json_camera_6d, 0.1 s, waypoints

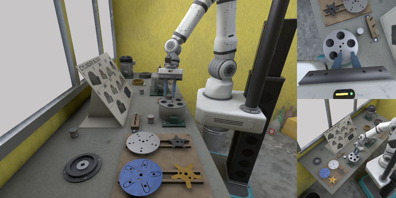R 97 -20 728, -8 100 -3, -97 -8 21, 27. Base. Camera 369, -1 -92 -40
{"arm": {"position": [0.097, -0.020, 0.728], "rotation": [-0.210, -0.046, -0.977, -0.974, -0.076, 0.213], "gripper": 0.027}, "base": [0.000, 0.000, 0.000]}

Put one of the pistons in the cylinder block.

{"arm": {"position": [0.097, -0.021, 0.728], "rotation": [-0.215, -0.052, -0.975, -0.972, -0.086, 0.219], "gripper": 0.018}, "base": [0.000, 0.000, 0.000]}
